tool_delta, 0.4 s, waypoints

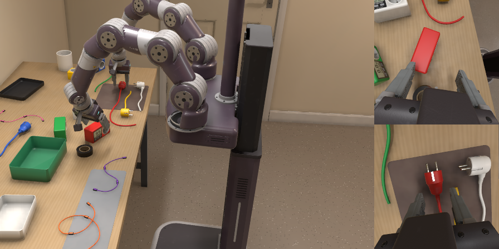R -282 911 1891, 0 97 26, 100 0 0, 50. L -314 864 1422, 18 84 51, 93 2 -36, 81. Base. Camera 1766, 2 51 86, 100 -4 0

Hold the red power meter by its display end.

R500500538500500500500 L491453495489485517500 B500500500
